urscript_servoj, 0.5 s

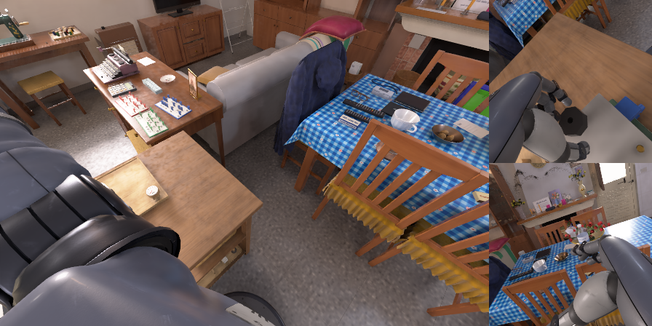R joints -10 46 64 126 82 -75 52, 407 -452 528, 61 63 -48, 78 -59 22, 96, tips 15 -12 123, 21 106 124, 4 106 125, -13 107 122, -28 104 102. L joints -3 104 -112 99 61 59 -5, 11 517 129, -5 -5 -100, -88 47 2, 37, tips 15 -11 124, 15 -82 125, 6 -44 74, -10 -40 66, -22 -39 59. Torso joints 862. Base. Head 35 51. Camera 113 43 748, 52 36 -77, 57 -82 0
servoj([-0.1774, 0.7992, 1.1135, 2.1960, 1.4355, -1.3014, 0.8992]) # right
rq_move(0) # right
set_thumb([0.015, -0.012, 0.123]) # right
set_index([0.021, 0.106, 0.124]) # right
set_middle([0.004, 0.106, 0.125]) # right
set_ring([-0.013, 0.107, 0.122]) # right
set_little([-0.028, 0.104, 0.102]) # right
servoj([-0.0532, 1.8130, -1.9520, 1.7348, 1.0578, 1.0341, -0.0915]) # left
rq_move(157) # left
set_thumb([0.015, -0.011, 0.124]) # left
set_index([0.015, -0.082, 0.125]) # left
set_middle([0.006, -0.044, 0.074]) # left
set_ring([-0.010, -0.040, 0.066]) # left
set_little([-0.022, -0.039, 0.059]) # left
set_torso([0.862])
set_base([0.000, 0.000, 0.0000])
set_head([0.6047, 0.8866])

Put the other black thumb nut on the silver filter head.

servoj([-0.0256, 1.7949, -2.0607, 1.8212, 1.3467, 1.1284, -0.1713]) # left
set_index([0.015, -0.083, 0.125]) # left
set_middle([0.006, -0.044, 0.073]) # left
set_ring([-0.010, -0.040, 0.065]) # left
set_little([-0.021, -0.039, 0.059]) # left
set_base([0.000, 0.000, 0.0002])
